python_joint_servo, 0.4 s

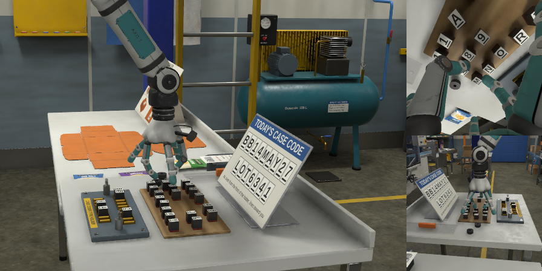R joints -5 58 87 0 36 -153, 644 48 59, 0 -1 -100, -93 38 0, 94, tips 0 -25 146, 111 -36 130, 13 18 146, -69 95 129, -111 -36 130. Torso joints 863. Base. Camera 178 -1453 563, 35 90 -25, 93 -35 2
arm.servo_j([-0.082, 1.004, 1.520, -0.008, 0.620, -2.664])
arm.gripper.move(0.094)
arm.move_thumb(0.000, -0.025, 0.146)
arm.move_index(0.111, -0.036, 0.130)
arm.move_middle(0.013, 0.018, 0.146)
arm.move_ring(-0.069, 0.095, 0.129)
arm.move_little(-0.111, -0.036, 0.130)
torso.move(0.863)
base.move(0.000, 0.000, 0.000)

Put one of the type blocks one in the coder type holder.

arm.servo_j([-0.101, 1.154, 1.213, 0.000, 0.767, -2.634])
arm.move_index(0.112, -0.037, 0.129)
arm.move_little(-0.112, -0.037, 0.129)
